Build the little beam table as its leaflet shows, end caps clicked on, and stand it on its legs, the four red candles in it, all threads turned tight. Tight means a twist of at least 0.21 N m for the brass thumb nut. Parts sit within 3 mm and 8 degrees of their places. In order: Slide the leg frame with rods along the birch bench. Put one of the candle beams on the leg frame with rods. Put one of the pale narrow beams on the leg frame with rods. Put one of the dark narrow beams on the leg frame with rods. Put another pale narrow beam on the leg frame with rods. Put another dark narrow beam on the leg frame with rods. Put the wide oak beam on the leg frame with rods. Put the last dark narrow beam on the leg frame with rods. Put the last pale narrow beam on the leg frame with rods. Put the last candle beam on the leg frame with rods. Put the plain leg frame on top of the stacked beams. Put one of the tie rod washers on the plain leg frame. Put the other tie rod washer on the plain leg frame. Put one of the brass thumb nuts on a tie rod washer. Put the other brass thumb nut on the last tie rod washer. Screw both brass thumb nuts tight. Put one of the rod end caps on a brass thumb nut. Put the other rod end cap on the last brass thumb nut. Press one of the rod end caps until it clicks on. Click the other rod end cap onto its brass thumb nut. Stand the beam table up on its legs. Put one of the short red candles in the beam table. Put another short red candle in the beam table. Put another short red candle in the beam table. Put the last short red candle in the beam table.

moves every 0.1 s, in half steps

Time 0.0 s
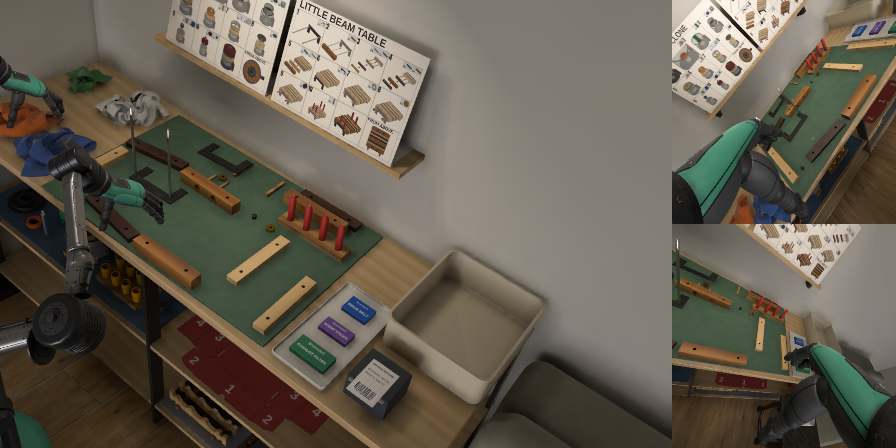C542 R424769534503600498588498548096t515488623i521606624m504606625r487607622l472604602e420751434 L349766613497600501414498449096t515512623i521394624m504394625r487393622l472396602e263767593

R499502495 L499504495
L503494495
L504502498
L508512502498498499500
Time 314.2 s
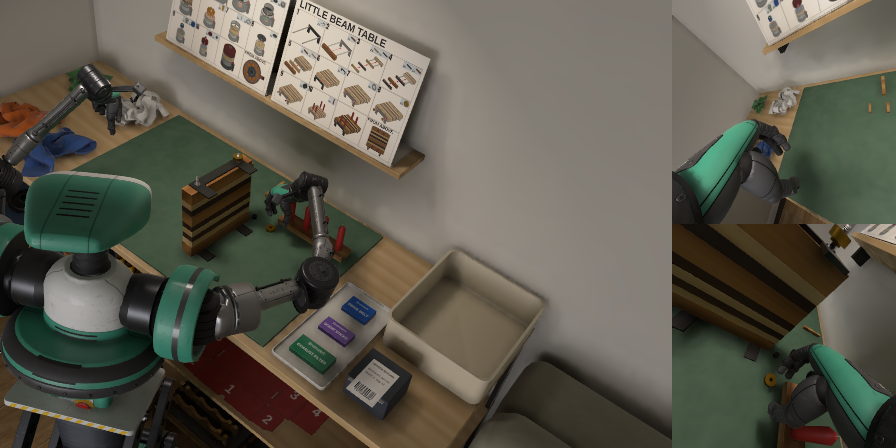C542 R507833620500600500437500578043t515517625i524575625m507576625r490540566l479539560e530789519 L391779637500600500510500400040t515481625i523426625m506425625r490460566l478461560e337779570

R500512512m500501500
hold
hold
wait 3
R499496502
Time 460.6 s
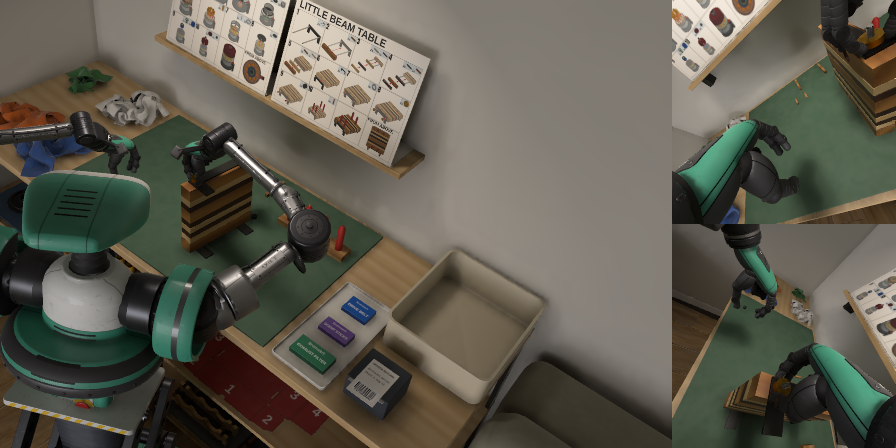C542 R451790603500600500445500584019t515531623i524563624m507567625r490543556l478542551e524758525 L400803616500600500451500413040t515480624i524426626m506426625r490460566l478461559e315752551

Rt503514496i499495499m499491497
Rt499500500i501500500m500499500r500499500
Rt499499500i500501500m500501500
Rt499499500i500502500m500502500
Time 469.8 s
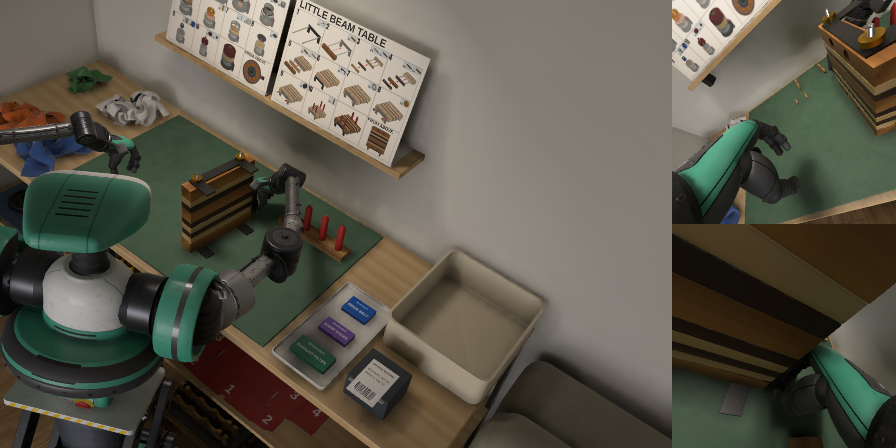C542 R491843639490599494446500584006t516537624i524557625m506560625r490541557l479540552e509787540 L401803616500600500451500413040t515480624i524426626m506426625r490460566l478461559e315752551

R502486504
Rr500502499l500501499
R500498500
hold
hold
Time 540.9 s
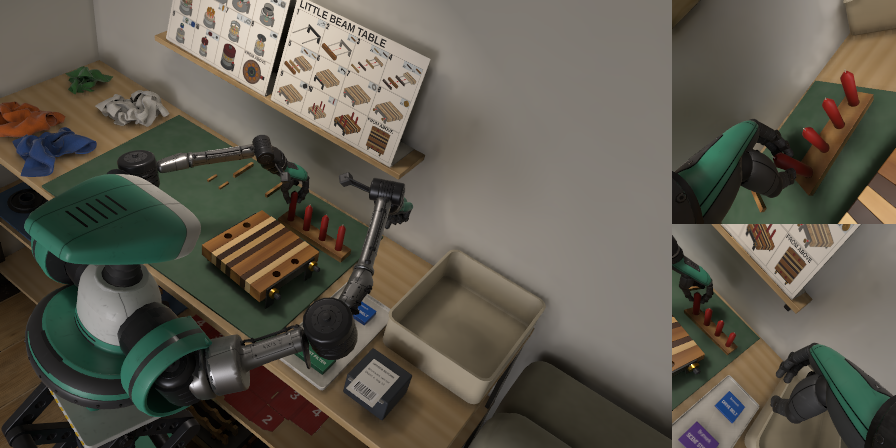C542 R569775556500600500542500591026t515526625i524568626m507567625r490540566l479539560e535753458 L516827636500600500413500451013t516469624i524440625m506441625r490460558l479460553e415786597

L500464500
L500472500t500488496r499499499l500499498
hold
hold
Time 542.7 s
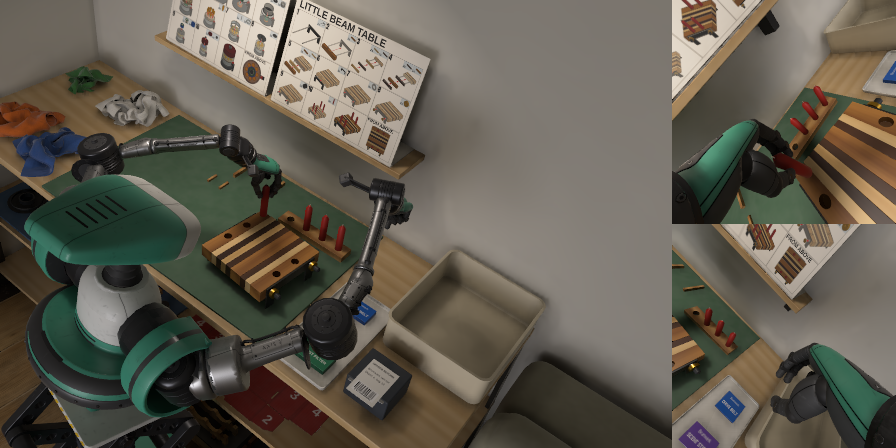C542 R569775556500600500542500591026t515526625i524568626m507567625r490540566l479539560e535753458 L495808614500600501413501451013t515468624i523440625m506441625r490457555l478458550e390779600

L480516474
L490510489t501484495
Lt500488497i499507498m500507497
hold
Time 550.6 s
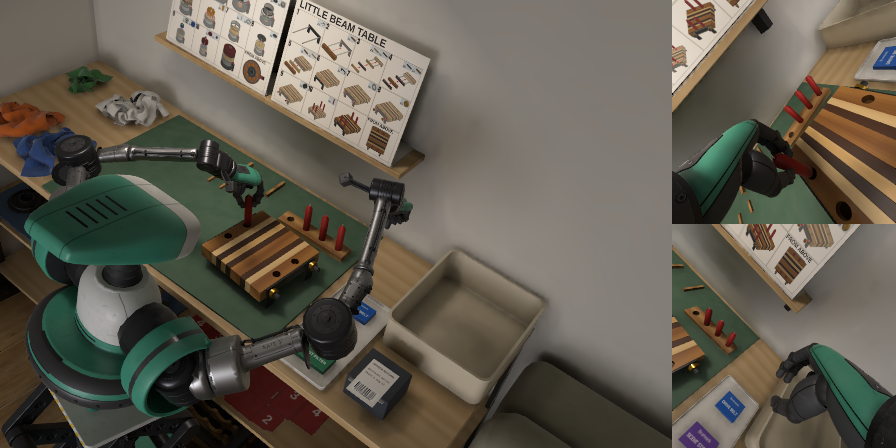C542 R569775556500600500542500591026t515526625i524568626m507567625r490540566l479539560e535753458 L485813610503600507413507451013t514468624i523440625m506441625r490457555l478458550e378781598

Lt501488497i499507498m500506498
L499500502
L500504500
L500508500m500506497
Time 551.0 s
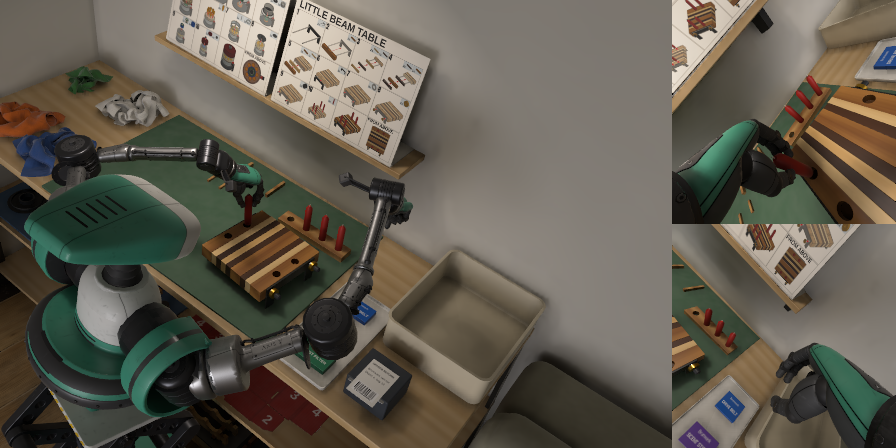C542 R569775556500600500542500591026t515526625i524568626m507567625r490540566l479539560e535753458 L485813610503600507413507451013t514469624i524440625m506441626r490457555l478458550e378781598

L500508500
L500508500t501486496
Lt502484495i498508497m500507497
Lt502482494i498509496m500508496
Li498510496
Lt502482494
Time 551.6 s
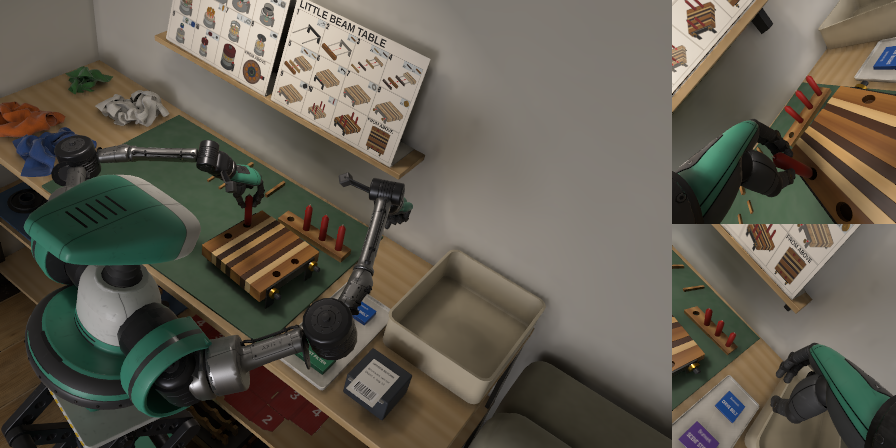C542 R569775556500600500542500591026t515526625i524568626m507567625r490540566l479539560e535753458 L485813610504600508413507451013t514468624i524440625m507441625r490457555l478458550e378781598

L500504500m499509497
L500496500
L500494500
L499494502
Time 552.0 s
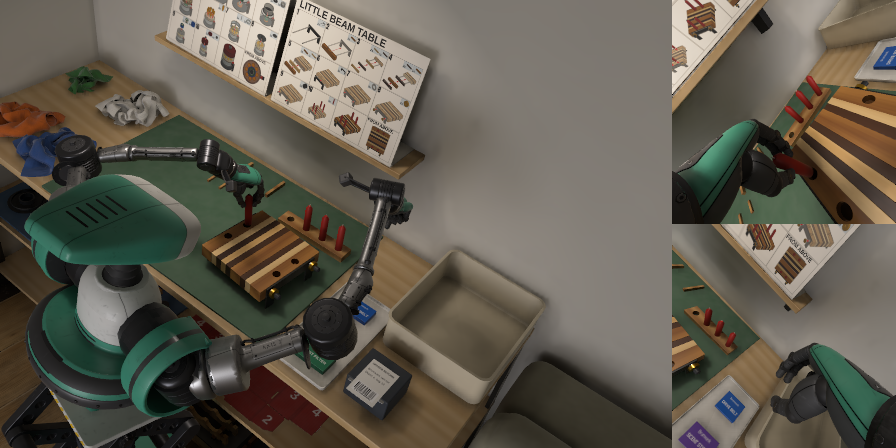C542 R569775556500600500542500591026t515526625i524568626m507567625r490540566l479539560e535753458 L485813610503600507413506451013t514468624i524440625m506441626r490457555l478458550e378781598

Lt502488496i499507498m500506497
L498502499
L498506499
L498510499
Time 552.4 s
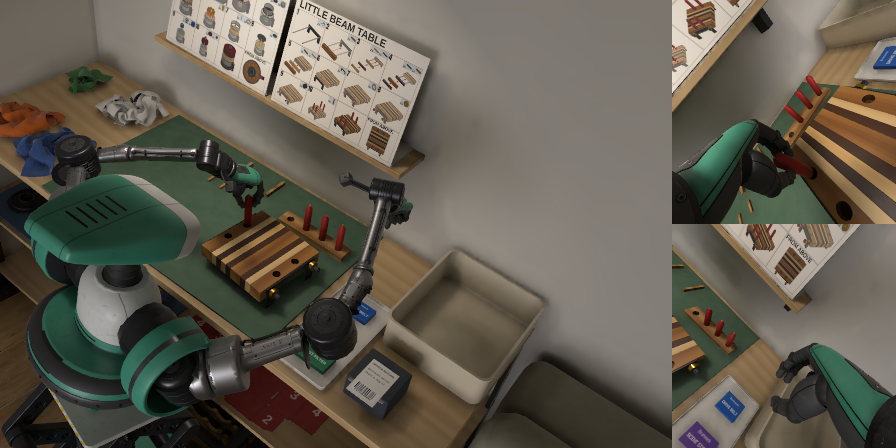C542 R569775556500600500542500591026t515526625i524568626m507567625r490540566l479539560e535753458 L485813610503600507413507451013t515469624i524440625m506441625r490457555l478458550e378781598

L500508500
Lt501485495i498508497
Lt501484495i498509497m500507497
Lt502482494i498510496m499508496
hold
Lm499508497
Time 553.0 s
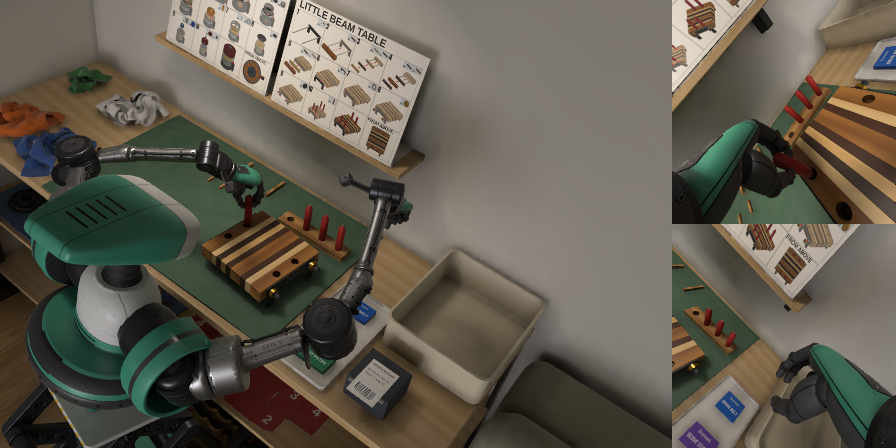C542 R569775556500600500542500591026t515526625i524568626m507567625r490540566l479539560e535753458 L485814610504600508413507451012t515468624i524441625m506442625r490457555l478458550e378781598

L500500500m500508497
L500494500
L498494499
Lt501488497i498507498m500505498
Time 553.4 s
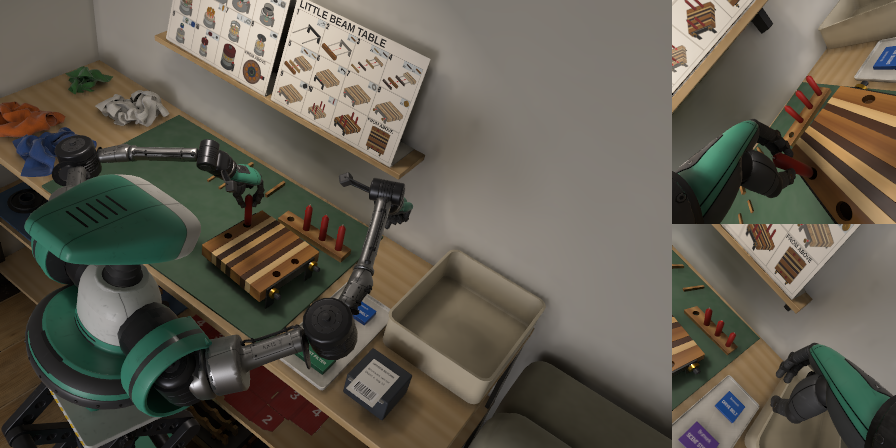C542 R569775556500600500542500591026t515526625i524568626m507567625r490540566l479539560e535753458 L485813610503600507413506451013t515468624i524440625m506441625r490457555l478458550e378781598

L498500496
L499504497
L500508500
L500508500e496494500
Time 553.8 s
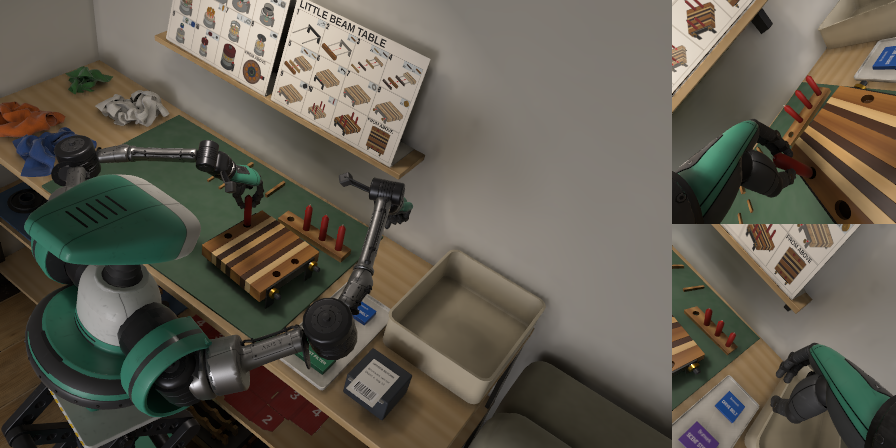C542 R569775556500600500542500591026t515526625i524568626m507567625r490540566l479539560e535753458 L485813609504600507413507451013t515469624i523440625m506441625r490457555l478458550e377781598

Lt501486496m500506498
Lt501484495i499509497m500507497
Lt502482495i498510497m500508497
Lt502482494
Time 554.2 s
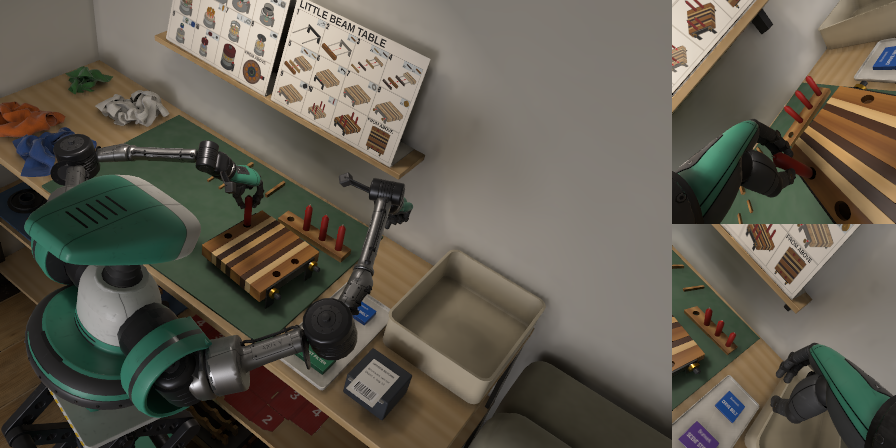C542 R569775556500600500542500591026t515526625i524568626m507567625r490540566l479539560e535753458 L485814609504600508413507451013t515468624i524440625m506441625r490457555l478458550e377780598

Li498510496
L500504500
L500498500
L499494502
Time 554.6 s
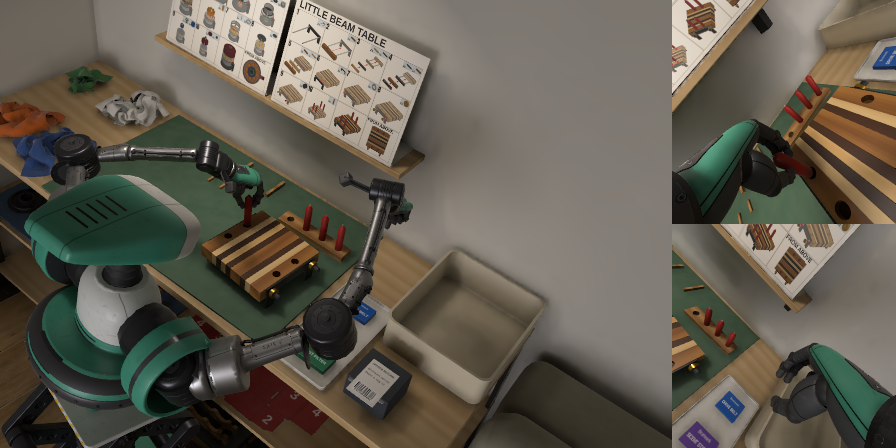C542 R569775556500600500542500591026t515526625i524568626m507567625r490540566l479539560e535753458 L485813609503600507413507451013t515468624i524440625m507441626r490457555l478458550e377780598

L501494503t501485495i498509497m499507497
L501498503t501488497i498508498m500506498
L500502500
L500506500m500506497
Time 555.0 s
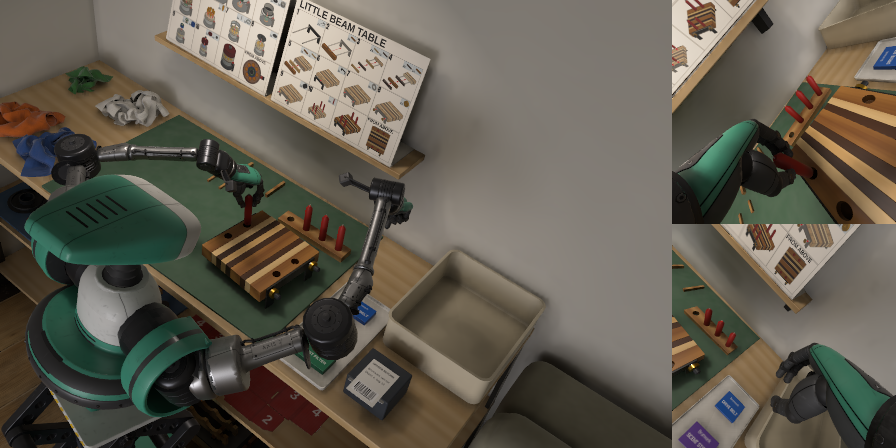C542 R569775556500600500542500591026t515526625i524568626m507567625r490540566l479539560e535753458 L485813610503600507413507451013t515469624i523440625m507441626r490457555l478458550e378780598

L500508500t501487496i499507497
L500508500
Lt502485495i499508497
Lt502483495i498509497m500507497
Lt502482494i498510497m500508497
hold
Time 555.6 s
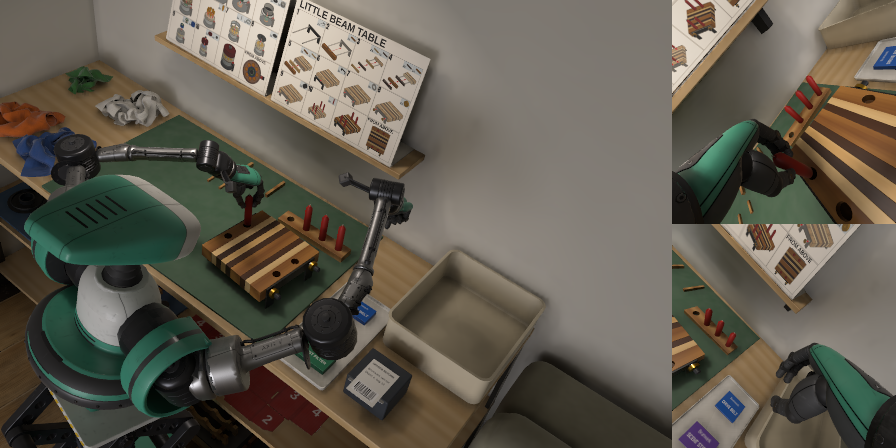C542 R569775556500600500542500591026t515526625i524568626m507567625r490540566l479539560e535753458 L485814610504600508413507451013t515468624i524440625m507441625r490457555l478458550e377780598

hold
L498500499i498510496
L498496499
L498494499
Lt502488497i498507498m499506498
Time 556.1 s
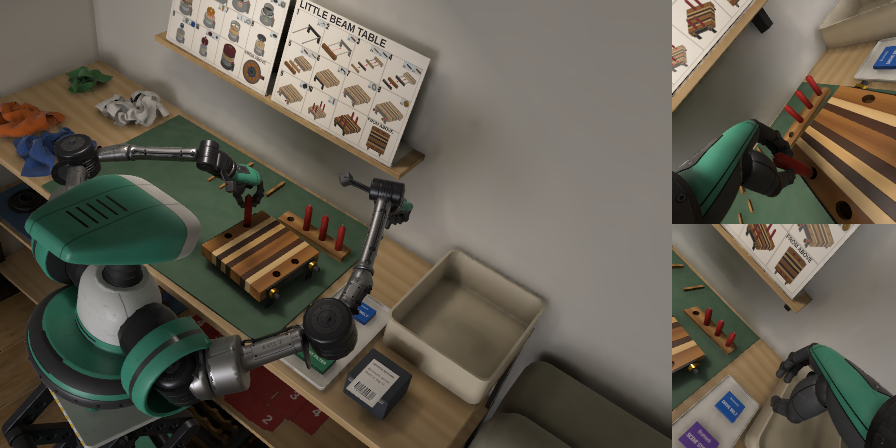C542 R569775556500600500542500591026t515526625i524568626m507567625r490540566l479539560e535753458 L485813610503600507413506451013t515468624i524440625m507441625r490457555l478458550e377780598

hold
hold
Lt501487496
hold
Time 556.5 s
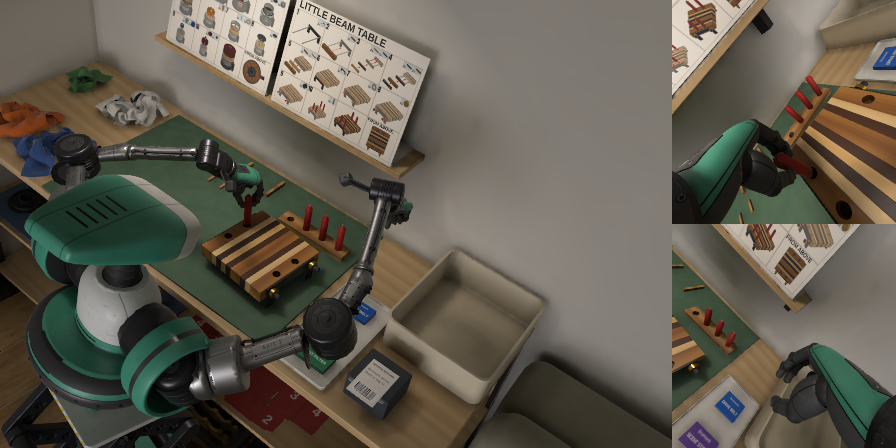C542 R569775556500600500542500591026t515526625i524568626m507567625r490540566l479539560e535753458 L485813610503600507413507451013t515469624i523440625m506441626r490457555l478458550e377780598

hold
L499496497497500501500
L500492496495500501500
L500492496
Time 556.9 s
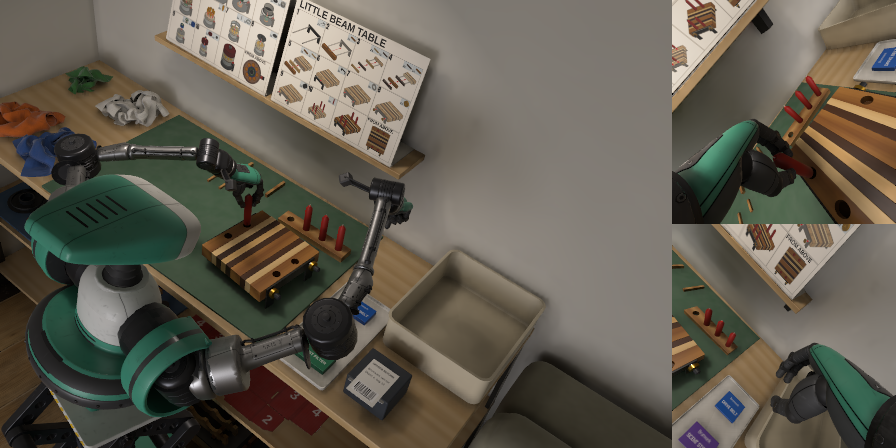C542 R569775556500600500542500591026t515526625i524568626m507567625r490540566l479539560e535753458 L485812609503600506413505451013t515469624i523440625m506441626r490457555l478458550e378780598

L499496497496500500500
L499504497
L500508500
L500510500
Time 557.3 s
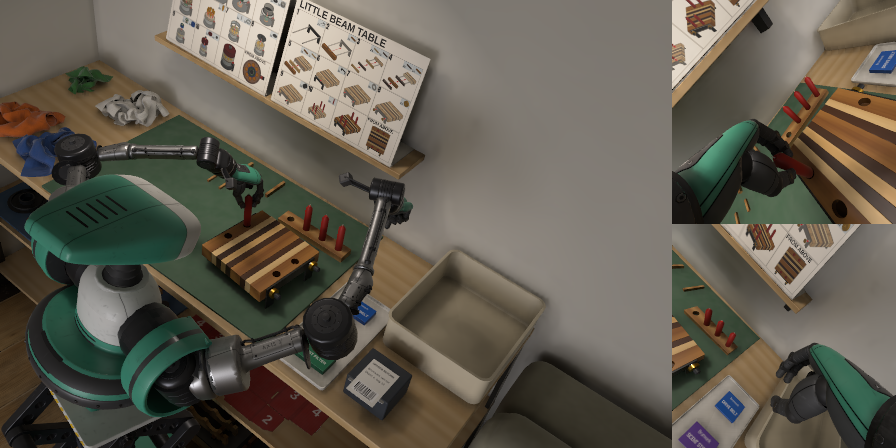C542 R569775556500600500542500591026t515526625i524568626m507567625r490540566l479539560e535753458 L485813609503600504413504451013t515469624i523440625m506441626r490457555l478458550e378780598

L500510500
Lt500487496i499508497
hold
hold
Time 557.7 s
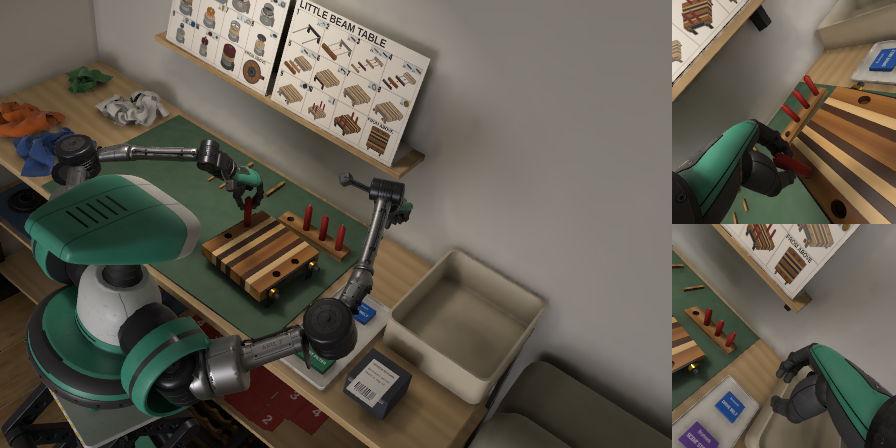C542 R569775556500600500542500591026t515526625i524568626m507567625r490540566l479539560e535753458 L485814609503600504413504451013t515469624i523440625m506441626r490457555l478458550e378780598

hold
L500502500
L500504500
L500510500
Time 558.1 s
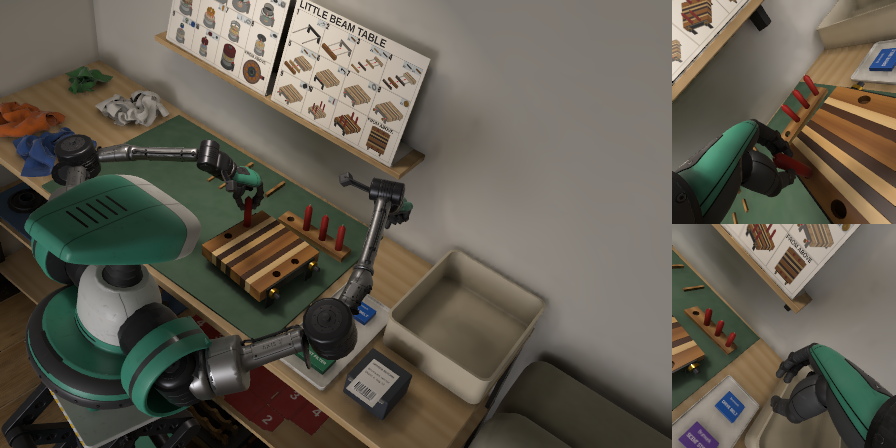C542 R569775556500600500542500591026t515526625i524568626m507567625r490540566l479539560e535753458 L485815609503600504413504451013t515469624i523440625m506441626r490457555l478458550e378780598

L500514500
L498516499
L498514499
L500512500
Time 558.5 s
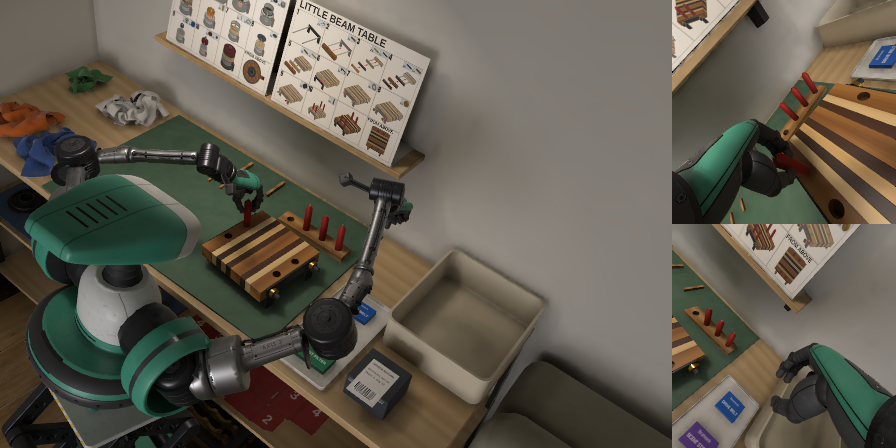C542 R569775556500600500542500591026t515526625i524568626m507567625r490540566l479539560e535753458 L485817609503600504413504451013t515469624i523440625m506441626r490457555l478458550e377781598

hold
L501502498
hold
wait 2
L500502500t500494498i500504499m500503499
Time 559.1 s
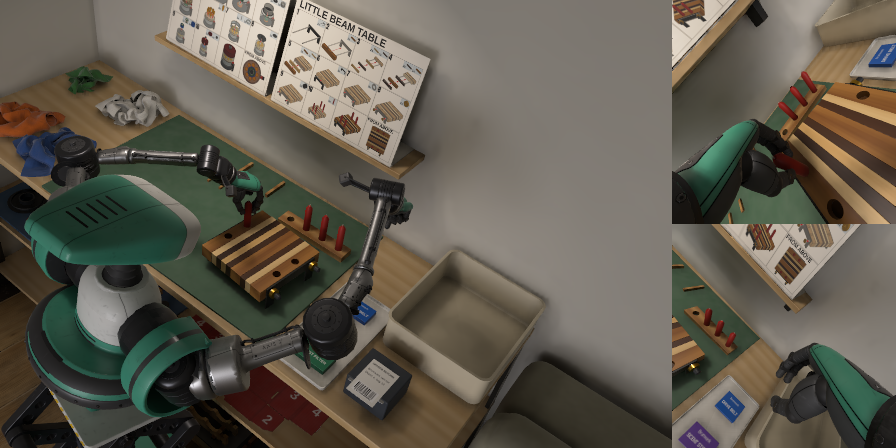C542 R569775556500600500542500591026t515526625i524568626m507567625r490540566l479539560e535753458 L485818609503600504413504451013t515469624i523440625m506441626r490457555l478458550e377781598

Lt501500500i500501500m500501500
Lt500501500i500499500m500499500
Lt500501500i499498500m500498500
Lt500502500i500497500m500497500
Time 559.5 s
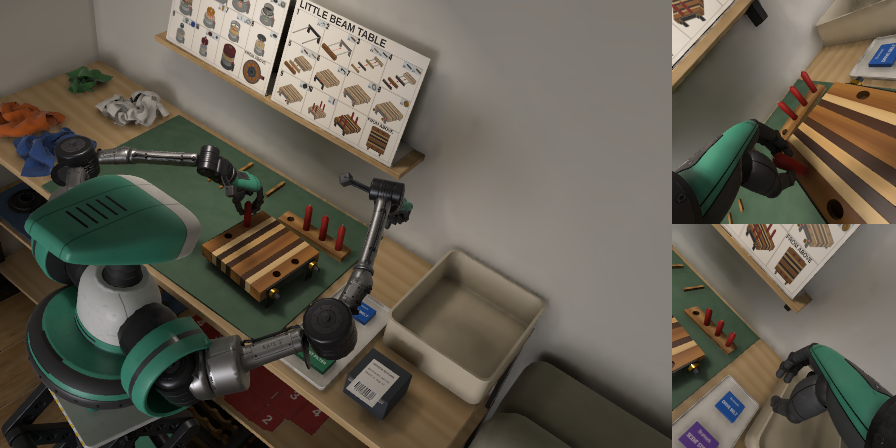C542 R569775556500600500542500591026t515526625i524568626m507567625r490540566l479539560e535753458 L485819609503600504413504451017t515471624i523438625m506440626r490457555l478458550e377781598

Lt500502500i500497500m500497500
Lt500505500i500494500m500492500r500501504l500502503
Lt500503500l500501503
Lr500502507l501502506
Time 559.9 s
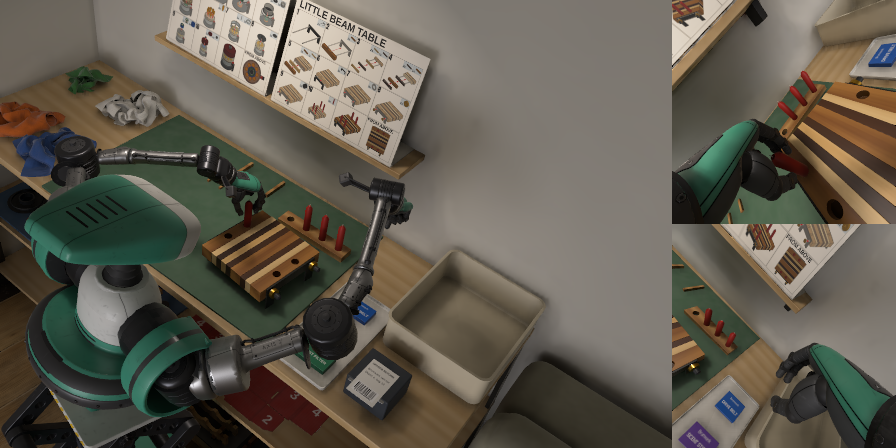C542 R569775556500600500542500591026t515526625i524568626m507567625r490540566l479539560e535753458 L485819609503600504413504451028t515475624i523433625m506432626r490458559l478459553e377781598

Lr500501503l501501503
Ll501502503
Lr500500502l501501503
hold
Ll500500502
Lr500500502l500500501
L500496500l500500501
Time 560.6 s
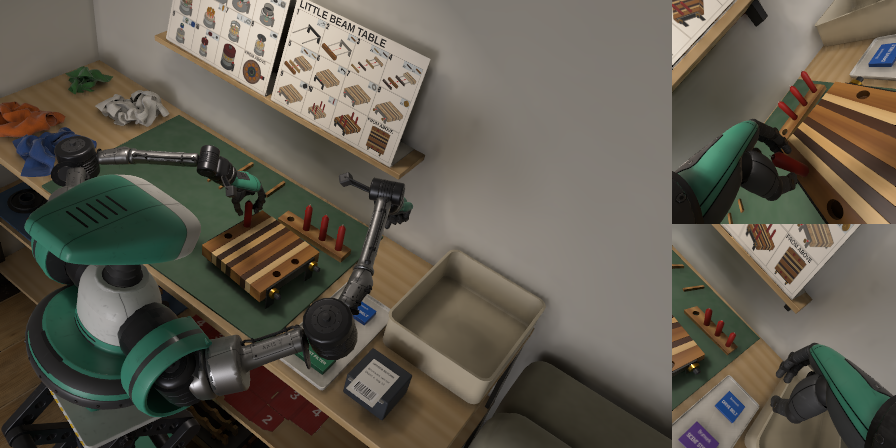C542 R569775556500600500542500591026t515526625i524568626m507567625r490540566l479539560e535753458 L485819609503600504413504451029t515475624i523432625m506431626r490459564l479461559e377781598

L500484500r500500502
L500470500r500501501
L498452499
L500440500t500502500i500497500m500498499
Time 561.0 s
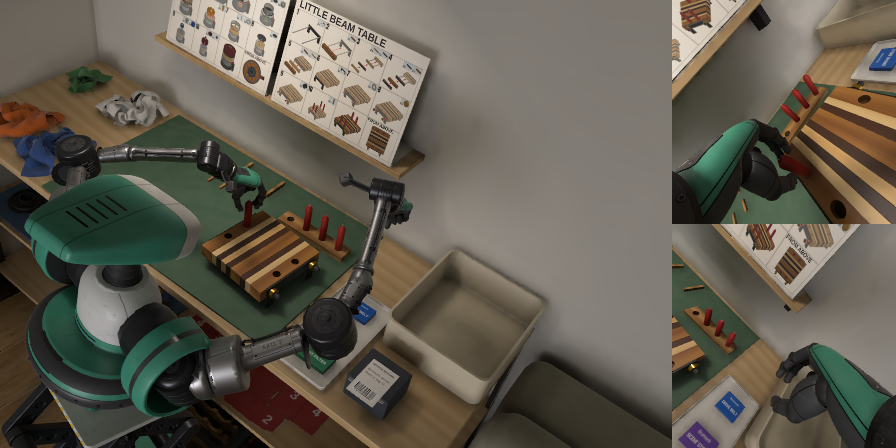C542 R569775556500600500542500591026t515526625i524568626m507567625r490540566l479539560e535753458 L485814609503600504413504451029t515475624i523432625m506431626r490460566l479461559e378780598

L507442500t500506500i500494500m500494499
L521454501
L541462506m500496500
L559468514e564488510
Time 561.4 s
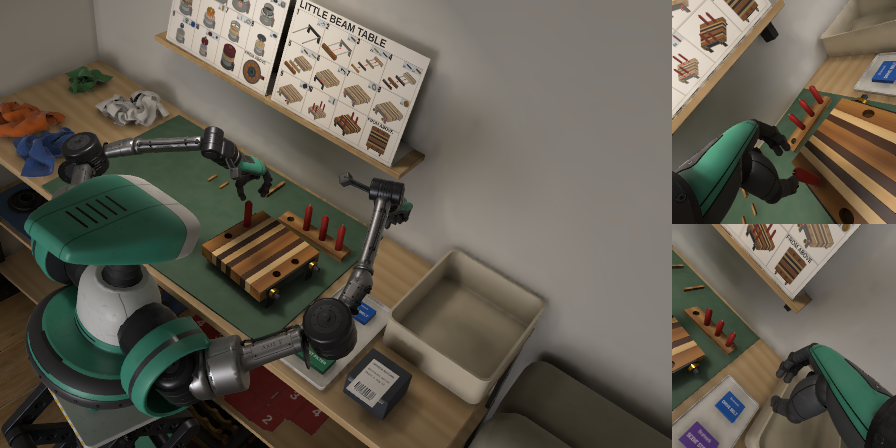C542 R569775556500600500542500591026t515526625i524568626m507567625r490540566l479539560e535753458 L489804609503600504413504451040t514480624i523426625m506426625r490460566l479461559e384779599

L571482521
L578500530
L585524541499500502500
L591544551
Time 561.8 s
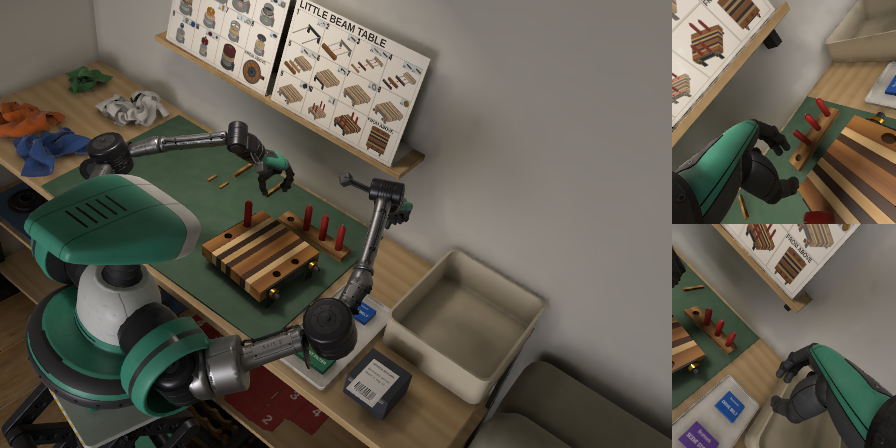C542 R569775556500600500542500591026t515526625i524568626m507567625r490540566l479539560e535753458 L504803615502600503413503451040t514481624i523426625m506426625r490460566l479461559e399778600

L592560552496500502500
L590564548496498502500
L578558537e582510479
L565546527500500500500e569506478
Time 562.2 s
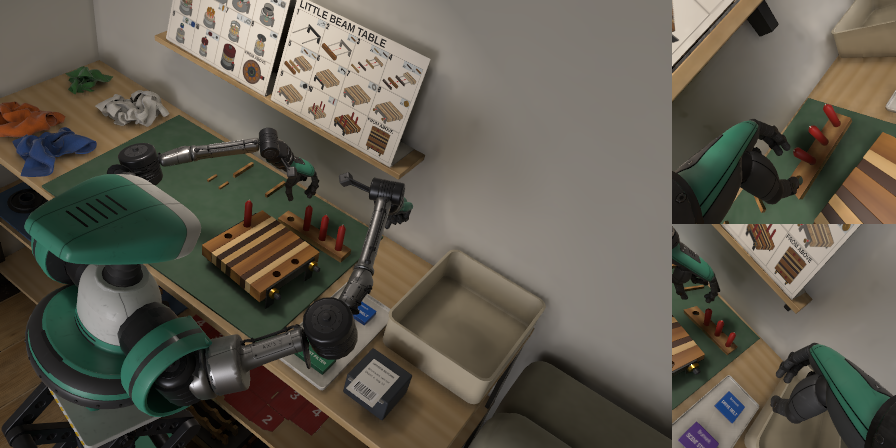C542 R569775556500600500542500591026t515526625i524568626m507567625r490540566l479539560e535753458 L522814624499600500413500451040t514481624i523426625m506426625r490460566l479461559e418781597

L545530518
L529520510
L513510505
hold
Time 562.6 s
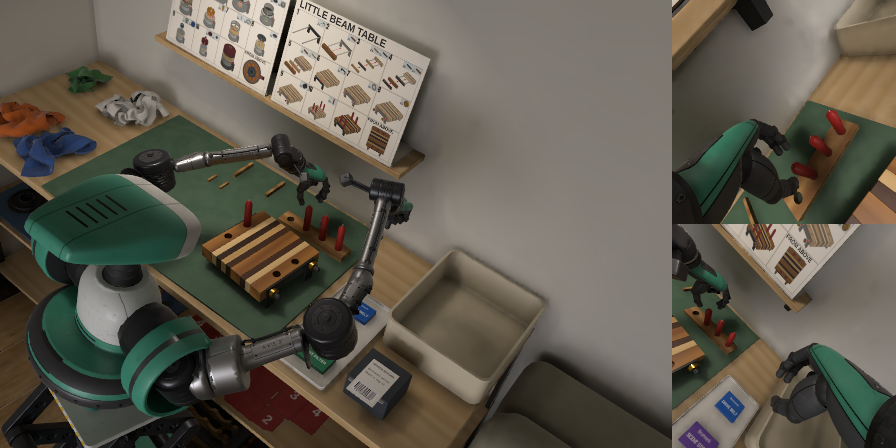C542 R569775556500600500542500591026t515526625i524568626m507567625r490540566l479539560e535753458 L529819626500600500413500451040t514481624i523426625m506426625r490460566l479461559e426781594

hold
hold
hold
L498510503497500501500
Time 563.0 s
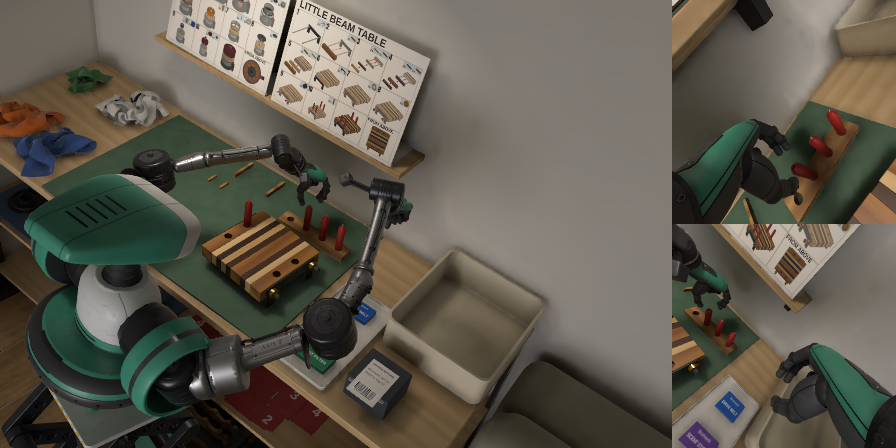C542 R569775556500600500542500591026t515526625i524568626m507567625r490540566l479539560e535753458 L529819627500600501413500451040t514481624i523426625m506426625r490460566l479461559e426782594

L496524507
L497538505
L498542503
L500546500
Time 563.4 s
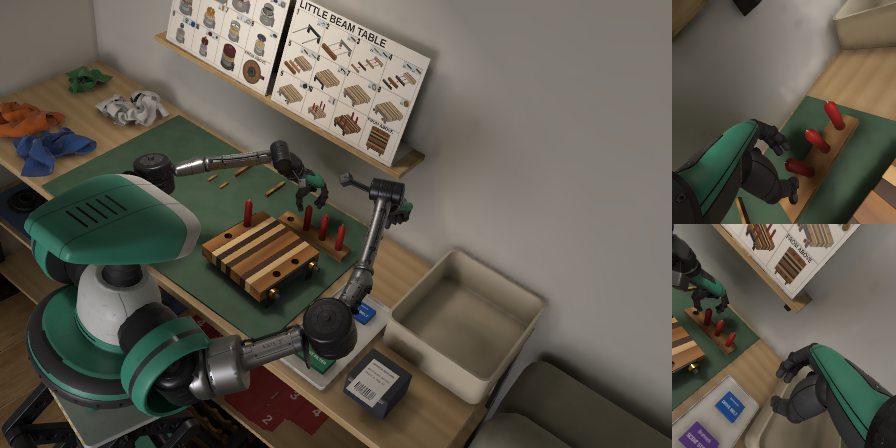C542 R569775556500600500542500591026t515526625i524568626m507567625r490540566l479539560e535753458 L528826628500600499413499451040t514481624i523426625m506426625r490460566l479461559e425784594

L500542500
L500532500
L500520500
hold
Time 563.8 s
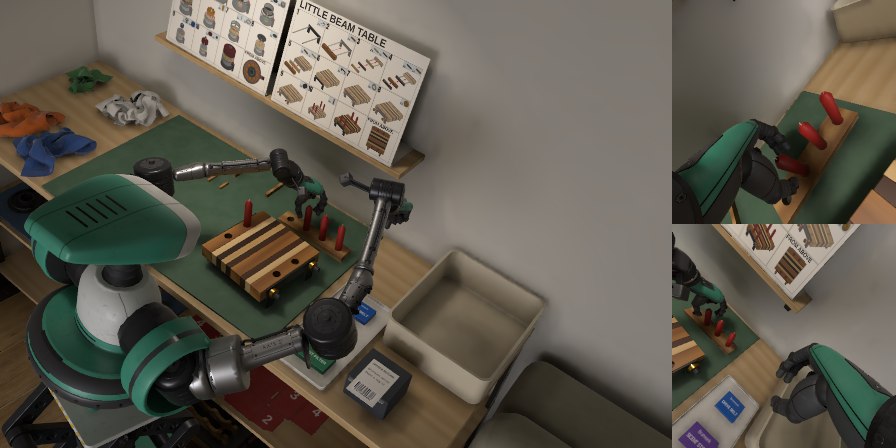C542 R569775556500600500542500591026t515526625i524568626m507567625r490540566l479539560e535753458 L528833628500600499413499451040t514481624i523426625m506426625r490460566l479461559e425787594

hold
hold
Lt501494500i500505500m500504500
hold
Lt500494500m500504500
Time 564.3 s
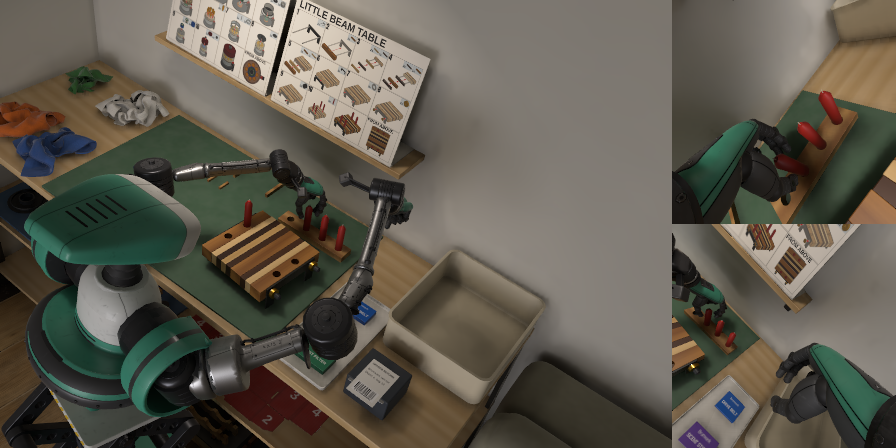C542 R569775556500600500542500591026t515526625i524568626m507567625r490540566l479539560e535753458 L528833627500600499413499451032t515476624i523430625m506429625r490460566l479461559e425788594

Lt500496500i500505500m500504500
Lt500496500m500504500
Lt500496500i500505500m500504500
Lt500496500i500505500m500504500
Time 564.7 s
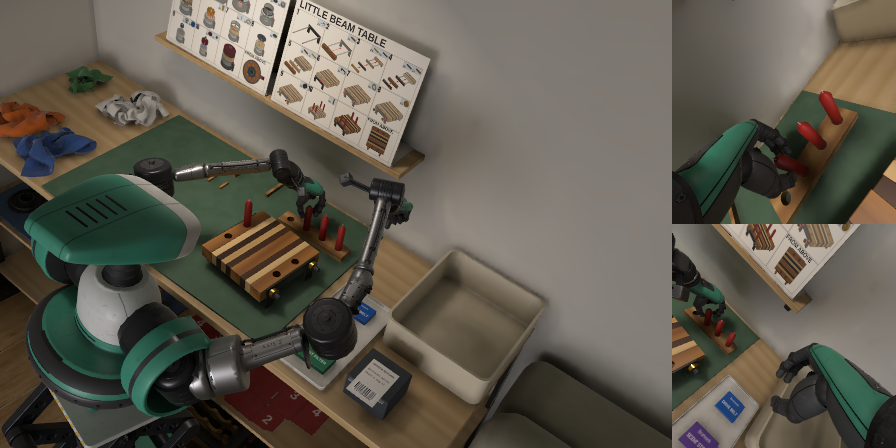C542 R569775556500600500542500591026t515526625i524568626m507567625r490540566l479539560e535753458 L528833628500600499413499451022t515471624i523435625m506433625r490460566l479461559e425788594

Lt500496500i500505500m500504500
Lt500496500i500505500m500504500
Lt500501500i500505500m500504500
Lt500501500i500500499m500504501
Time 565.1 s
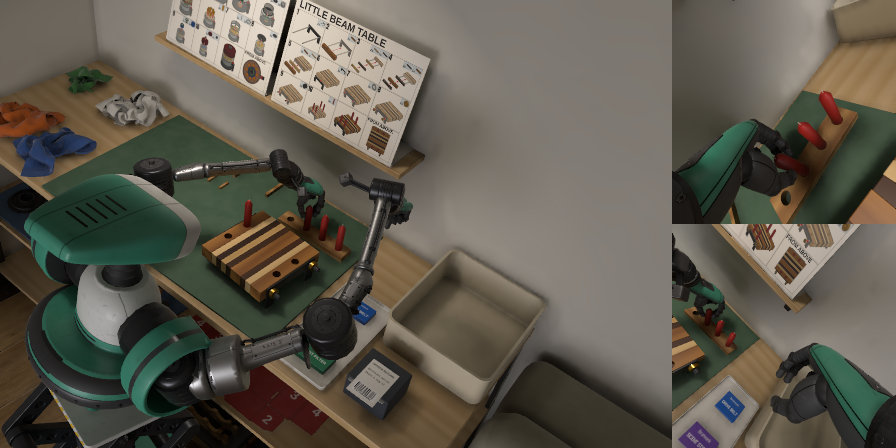C542 R569775556500600500542500591026t515526625i524568626m507567625r490540566l479539560e535753458 L528833627500600499413499451017t515471625i524439626m506438625r490460566l479461559e425788594

Li500499499m500504500
Lm500505500
Lt501492498i500505499m500502498
Lt501487497i499508499m500503498r500500497l500500498
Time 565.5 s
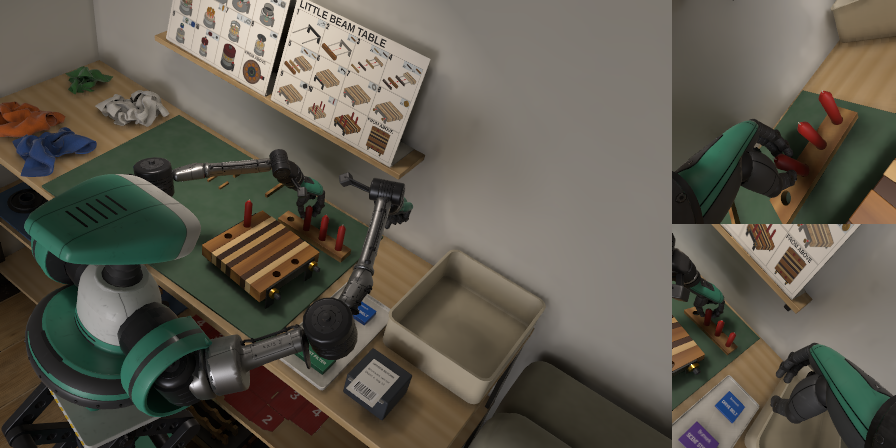C542 R569775556500600500542500591026t515526625i524568626m507567625r490540566l479539560e535753458 L528833628500600499413499451015t515470624i524440625m506441625r490460566l479461559e425788594

Lt500489497i499506499m500502498l501500497
Lt500489497i499506499m500504498r500500497
L498494499t501487496i499507498m500505498r500500497l501499497
L498488499i499508497r500500497
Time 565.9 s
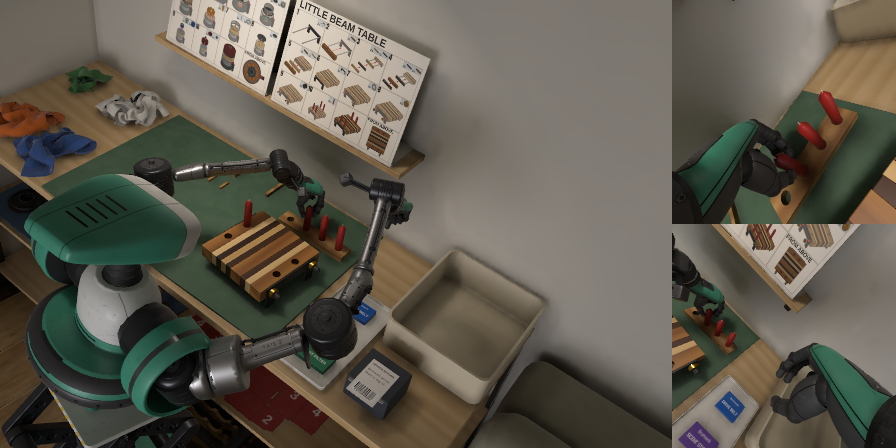C542 R569775556500600500542500591026t515526625i524568626m507567625r490540566l479539560e535753458 L528832627500600499413499451013t515469624i524440626m506440625r490460562l479461556e425787594

L500480500r500500497l500500498
L500474500r500500497l500500498
L500468500t502487496l500500498
L498464499
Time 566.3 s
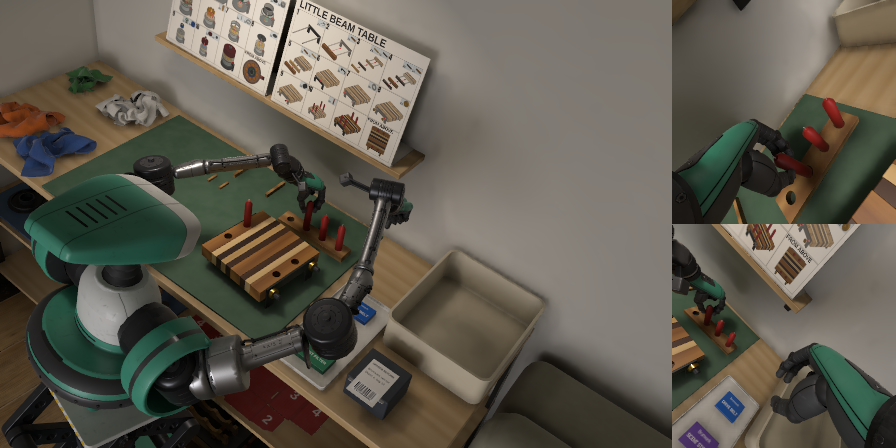C542 R569775556500600500542500591026t515526625i524568626m507567625r490540566l479539560e535753458 L528827628500600499413499451013t515468624i524440625m506440625r491460559l479461553e425786594

L500464500r500499498l500499498
L500472500e499482502
hold
Lr499499499l500499499
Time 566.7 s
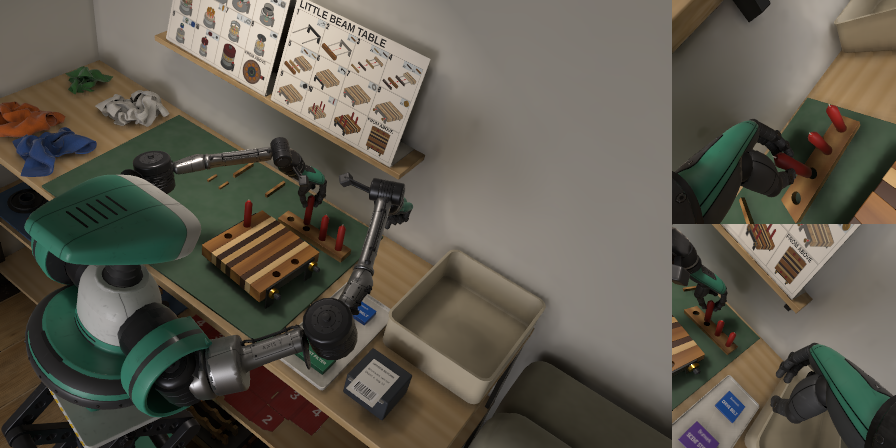C542 R569775556500600500542500591026t515526625i524568626m507567625r490540566l479539560e535753458 L528823628500600499413499451013t515468624i524440625m506440625r491459557l479460552e425783594

hold
L498498499
L498496499i498508498r500498499l500499500
L500486493
L500474484
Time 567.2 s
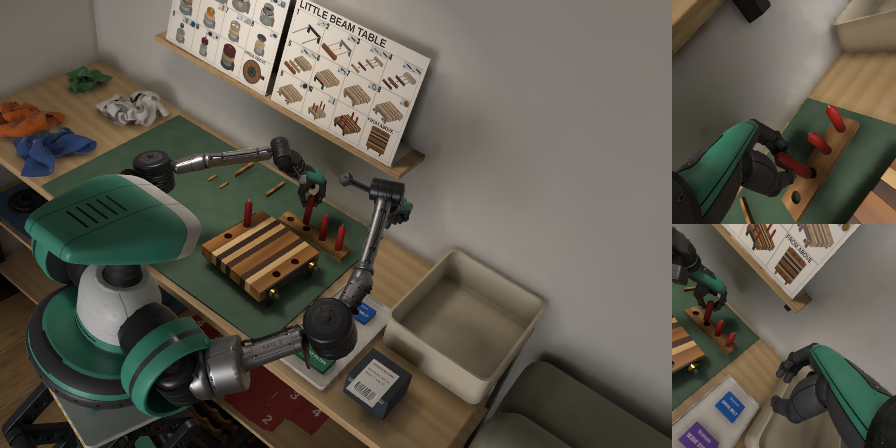C542 R569775556500600500542500591026t515526625i524568626m507567625r490540566l479539560e535753458 L528821627500600499413499451013t515468624i524440626m506440625r490457556l478458551e425783594

L499458462
L496448440
L496446412
L497452396500498500500t502486495i498510496m500506497
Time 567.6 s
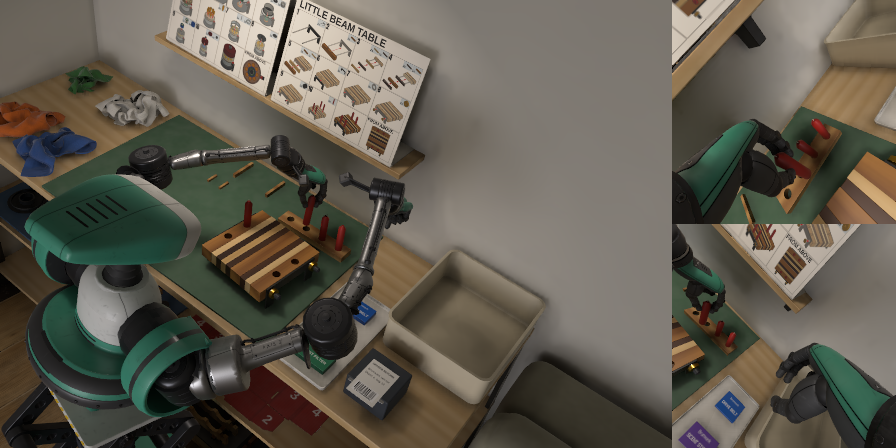C542 R569775556500600500542500591026t515526625i524568626m507567625r490540566l479539560e535753458 L528812614500600500413500451013t515468624i524440626m506440625r490457556l478458551e423780595

L497462387t503484495i498511496m499507497
L498474382500500500500t503482494i498512495e503486499
L498486382t503481494e506488497
L496496389
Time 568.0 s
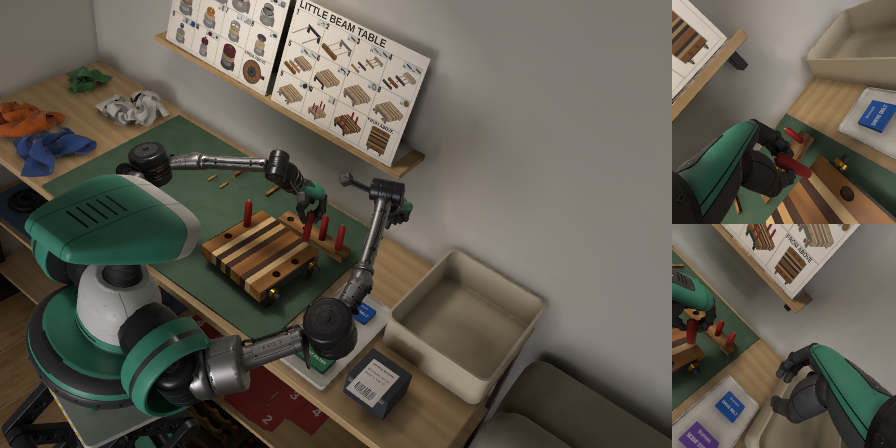C542 R569775556500600500542500591026t515526625i524568626m507567625r490540566l479539560e535753458 L527807591501600500413501451012t515468624i525441625m505441625r490457556l478458551e423777595

L496506405i497511496
L496514424
L499514451
L499512469t502485495i498511496m501505498
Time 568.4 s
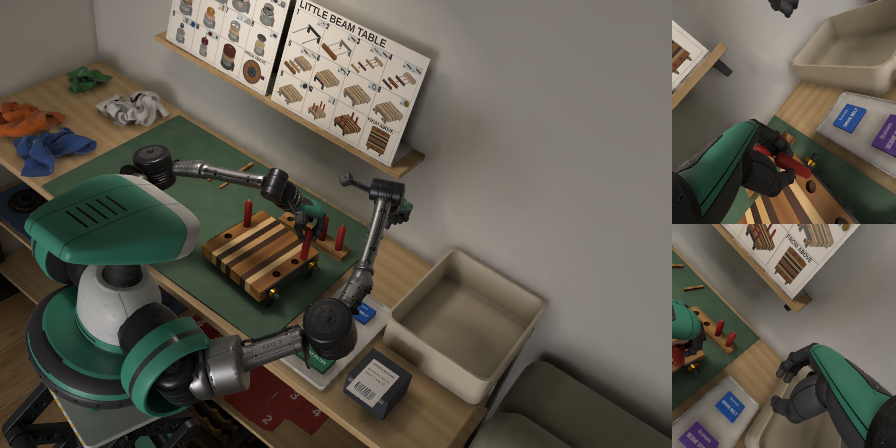C542 R569775556500600500542500591026t515526625i524568626m507567625r490540566l479539560e535753458 L527809577500600500413500451013t515468624i524440625m505441625r490457556l478458551e426778594

Lt502488497i498509497m501503499
hold
L500498500
hold
